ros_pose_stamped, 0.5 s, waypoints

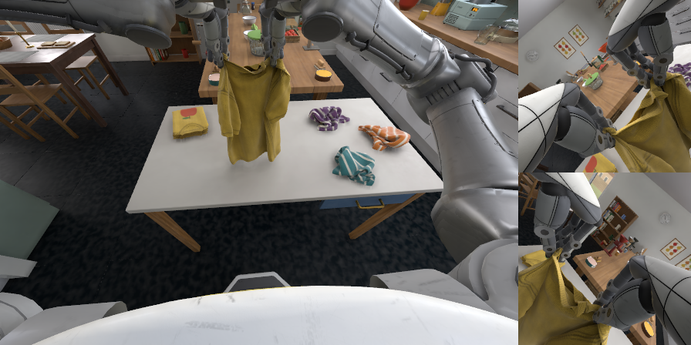R 608 -78 1242, 24 0 -97, 91 35 22, 1, tips 17 40 136, 25 56 136, 7 57 137, -11 51 132. L 606 46 1242, 23 0 -97, -91 34 -22, 0, tips 17 -44 135, 27 -58 137, 6 -48 133, -11 -51 132. Base. Camera 130 -6 1411, 60 -5 -80, -9 -100 0
right_pose: {position: {x: 0.6078, y: -0.0782, z: 1.2418}, orientation: {x: 0.567, y: 0.815, z: 0.067, w: 0.097}}
right_gripper: {position: 0.0008}
right_thumb: {thumb_x: 0.0166, thumb_y: 0.0398, thumb_z: 0.1358}
right_index: {index_x: 0.0249, index_y: 0.0565, index_z: 0.1364}
right_middle: {middle_x: 0.0067, middle_y: 0.0573, middle_z: 0.1369}
right_ring: {ring_x: -0.0111, ring_y: 0.0513, ring_z: 0.1316}
left_pose: {position: {x: 0.6058, y: 0.0460, z: 1.2420}, orientation: {x: -0.569, y: 0.814, z: -0.067, w: 0.095}}
left_gripper: {position: 0.0000}
left_thumb: {thumb_x: 0.0173, thumb_y: -0.0436, thumb_z: 0.1347}
left_index: {index_x: 0.0268, index_y: -0.0576, index_z: 0.1367}
left_middle: {middle_x: 0.0059, middle_y: -0.0476, middle_z: 0.1333}
left_ring: {ring_x: -0.0114, ring_y: -0.0513, ring_z: 0.1317}
base: {forward: 0.0000, left: 0.0000, turn_left: 0.000}

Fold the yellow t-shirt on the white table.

right_pose: {position: {x: 0.6299, y: -0.1061, z: 1.2036}, orientation: {x: 0.566, y: 0.813, z: 0.076, w: 0.111}}
right_gripper: {position: 0.0000}
right_thumb: {thumb_x: 0.0196, thumb_y: 0.0658, thumb_z: 0.1258}
right_index: {index_x: 0.0215, index_y: 0.0408, index_z: 0.1302}
right_middle: {middle_x: 0.0060, middle_y: 0.0481, middle_z: 0.1323}
left_pose: {position: {x: 0.6288, y: 0.0223, z: 1.2031}, orientation: {x: -0.568, y: 0.812, z: -0.078, w: 0.110}}
left_gripper: {position: 0.0002}
left_thumb: {thumb_x: 0.0193, thumb_y: -0.0657, thumb_z: 0.1259}
left_index: {index_x: 0.0220, index_y: -0.0411, index_z: 0.1300}
left_middle: {middle_x: 0.0057, middle_y: -0.0457, middle_z: 0.1324}
base: {forward: -0.0001, left: 0.0000, turn_left: 0.000}
